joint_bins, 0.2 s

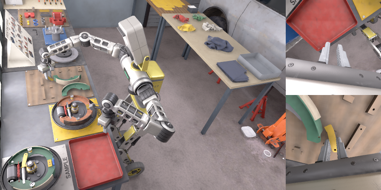R joints 98 39 -121 54 -69 73 -115, 567 -368 25, 0 0 -100, 82 57 0, 17. L joints 147 76 -121 117 -68 106 -9, 329 342 234, 0 0 -100, -76 -65 0, 19. Torso joints 364. Base. Camera 572 998 1165, -38 -62 -68, -91 36 18

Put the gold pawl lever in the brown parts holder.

126 128 128 127 128 127 128 0 128 128 128 128 128 128 128 44 128 128 128 128
